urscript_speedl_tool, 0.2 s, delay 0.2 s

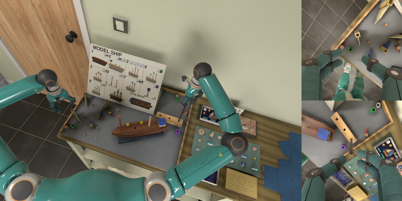R 251 782 518, 0 100 1, 78 0 62, 20, tips 0 -19 146, 12 18 147, -12 18 146. L -375 855 503, 0 100 1, 93 0 37, 40, tips 0 29 146, 12 -28 147, -12 -27 147. Base. Camera 1839, 6 83 55, 100 -8 0

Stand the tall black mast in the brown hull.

speedl(in_tool([0.000, -0.002, 0.024, 0.00, 0.00, 0.00]), a=5) # right
rq_move(214) # right
set_thumb([0.000, 0.000, 0.000]) # right
set_index([0.000, 0.000, 0.000]) # right
set_middle([0.000, 0.000, 0.000]) # right
speedl(in_tool([0.000, 0.000, 0.000, 0.00, 0.00, 0.00]), a=5) # left
rq_move(174) # left
set_thumb([0.000, 0.000, 0.000]) # left
set_index([0.000, 0.000, 0.000]) # left
set_middle([0.000, 0.000, 0.000]) # left
set_base([0.000, 0.000, 0.00])
